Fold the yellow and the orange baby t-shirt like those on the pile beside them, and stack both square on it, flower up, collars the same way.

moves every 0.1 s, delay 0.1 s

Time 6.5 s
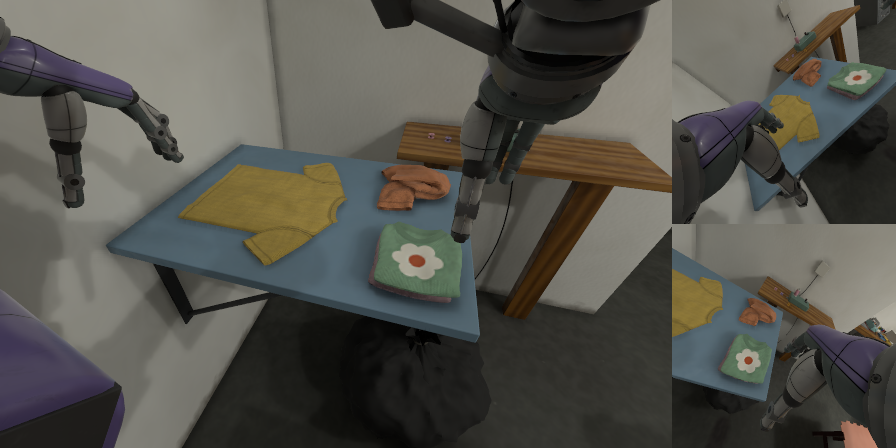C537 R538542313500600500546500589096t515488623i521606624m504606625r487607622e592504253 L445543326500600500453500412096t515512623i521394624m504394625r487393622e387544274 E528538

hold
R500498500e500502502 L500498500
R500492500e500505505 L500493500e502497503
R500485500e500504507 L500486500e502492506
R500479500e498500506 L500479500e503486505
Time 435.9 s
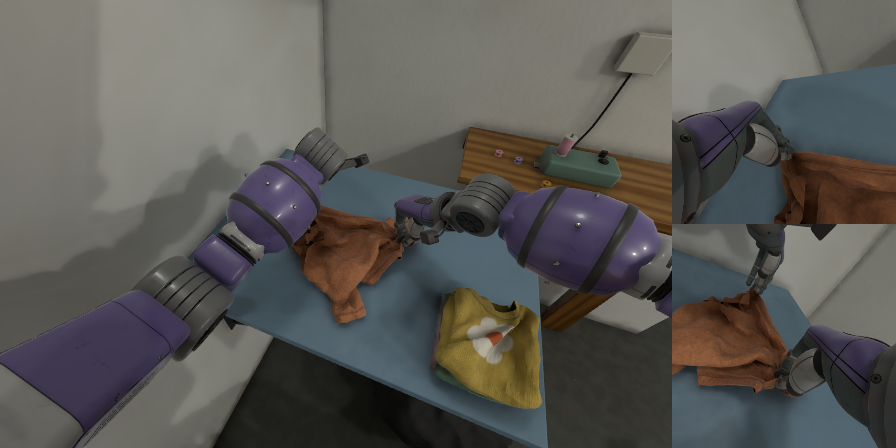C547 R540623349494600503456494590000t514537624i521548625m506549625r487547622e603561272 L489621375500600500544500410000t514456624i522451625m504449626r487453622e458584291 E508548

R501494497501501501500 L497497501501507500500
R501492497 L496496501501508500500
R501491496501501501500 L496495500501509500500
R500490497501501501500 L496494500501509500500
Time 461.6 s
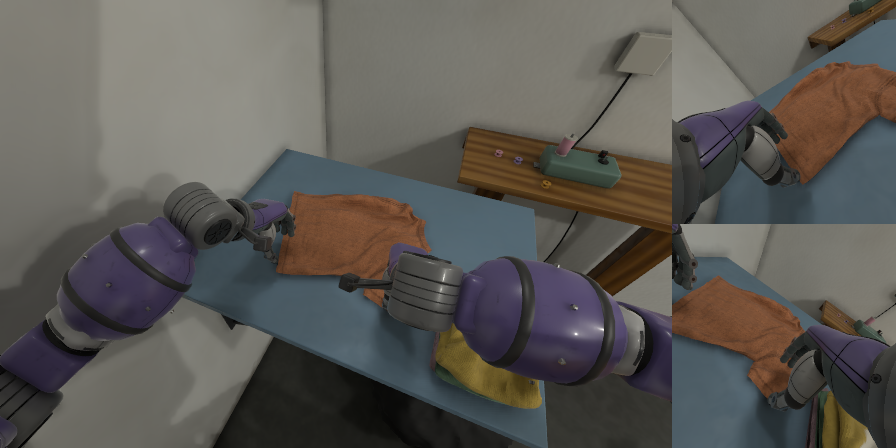C547 R529621318493600506531497595052t515513624i521580625m504580625r488581622e596576267 L477621341510600503466506406052t515487624i521420625m504419625r487419621e415591262 E508548

R498509495500503500500 L499509491499500500500
R499510497 L500512493498500500500
R499510498500501500500 L500512495
R500511498500501500500 L500513496
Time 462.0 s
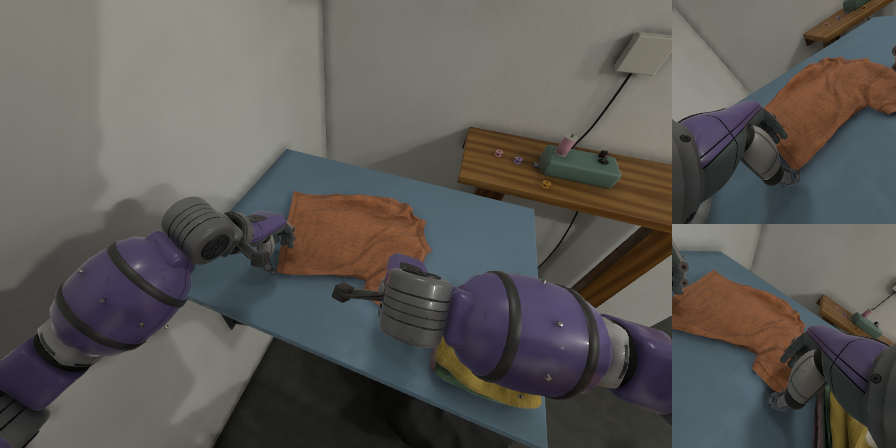C547 R528625316493600506534497594052t515513624i521580625m504580625r488581622e595578266 L477625337510600501466504406052t515487624i521420625m504419625r487419621e414592259 E508548

R499509498500501500500 L500511497
R499505499500501500500 L500506498
hold
L500501500
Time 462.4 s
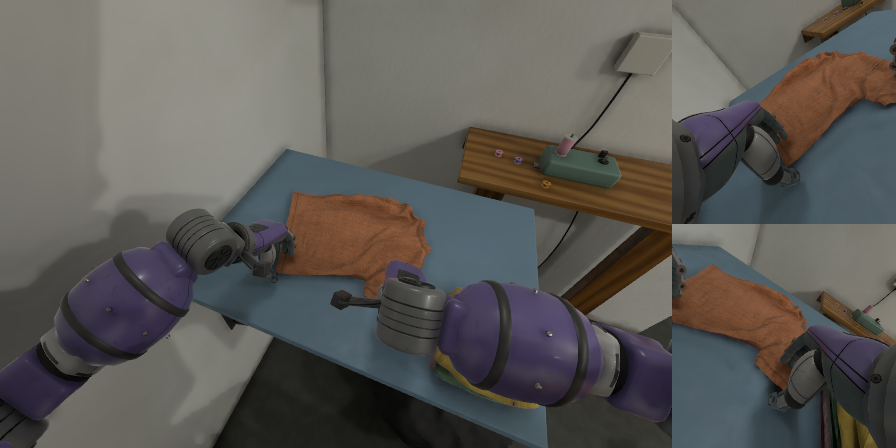C547 R528628315493600506535497593052t515513624i521580625m504580625r488581622e594580265 L477628336510600501466504406052t515487624i521420625m504419625r487419621e414593257 E508548

hold
L500500500
Le508506497
Le517514492
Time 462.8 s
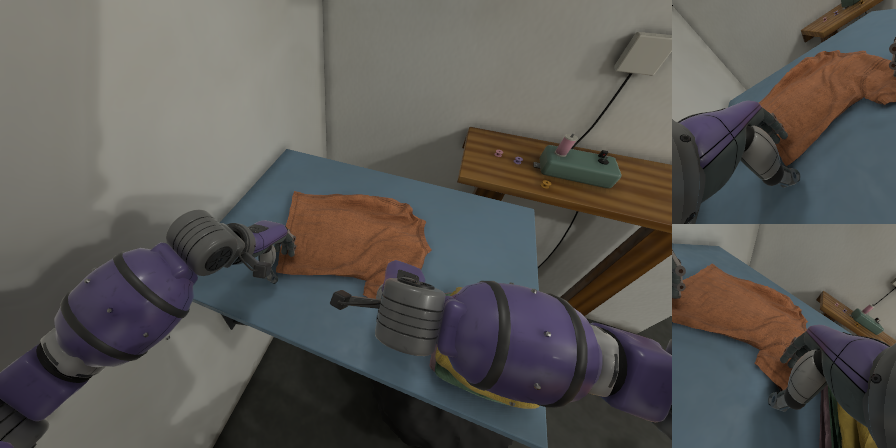C547 R528628315493600506536497593052t515513624i521580625m504580625r488581622e594580265 L477628336510600501466504406052t515487624i521420625m504419625r487419621e415593257 E508548

Le524518489
Le525517489
L500500500500500501500
Le509505498
